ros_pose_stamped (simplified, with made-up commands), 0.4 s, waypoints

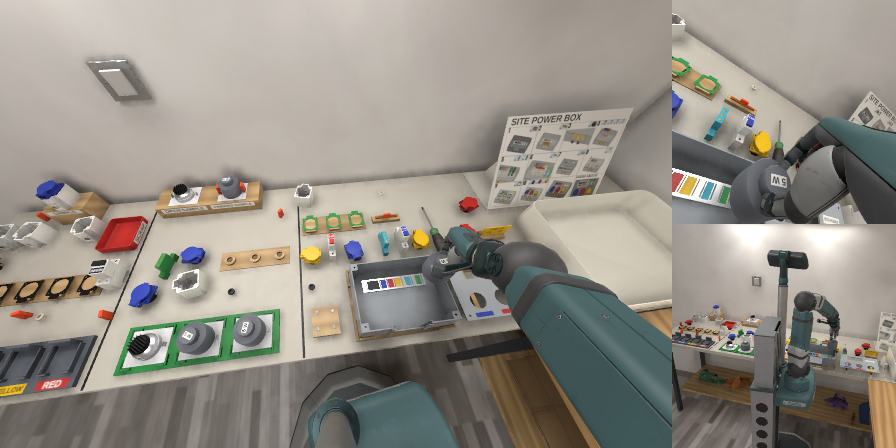R 257 404 161, 0 0 -100, 46 89 0, 19, tips 15 23 124, 15 68 125, 7 45 63. Base. Head 76 55. Camera -42 243 633, 14 56 -82, 97 -24 0
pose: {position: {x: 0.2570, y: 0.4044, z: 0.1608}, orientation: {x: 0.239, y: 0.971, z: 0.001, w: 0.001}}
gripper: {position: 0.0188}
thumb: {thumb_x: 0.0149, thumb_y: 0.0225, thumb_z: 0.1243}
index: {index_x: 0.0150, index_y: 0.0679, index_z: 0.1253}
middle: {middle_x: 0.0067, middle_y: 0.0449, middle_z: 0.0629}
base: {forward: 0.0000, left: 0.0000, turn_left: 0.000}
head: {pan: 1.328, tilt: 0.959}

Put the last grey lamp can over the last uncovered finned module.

pose: {position: {x: 0.2569, y: 0.4035, z: 0.1609}, orientation: {x: 0.243, y: 0.970, z: 0.001, w: -0.001}}
gripper: {position: 0.0038}
thumb: {thumb_x: 0.0160, thumb_y: 0.0363, thumb_z: 0.1213}
index: {index_x: 0.0177, index_y: 0.0539, index_z: 0.1212}
middle: {middle_x: 0.0067, middle_y: 0.0450, middle_z: 0.0628}
base: {forward: -0.0899, left: 0.0006, turn_left: -0.013}
head: {pan: 1.318, tilt: 0.957}
